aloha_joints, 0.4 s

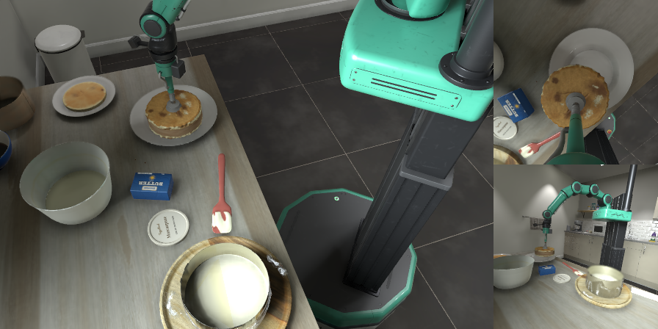R joints -14 70 14 60 -1 36 14, 572 124 113, 2 0 -100, 0 -100 0, 0. Torso joints 888. Camera 54 778 870, 26 -57 -78, -91 -40 -1
[-0.239, 1.220, 0.236, 1.045, -0.012, 0.625, 0.247, 0.00, 0.888]

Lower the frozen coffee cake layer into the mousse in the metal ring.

[-0.252, 1.194, 0.248, 1.072, -0.013, 0.612, 0.261, 0.00, 0.889]
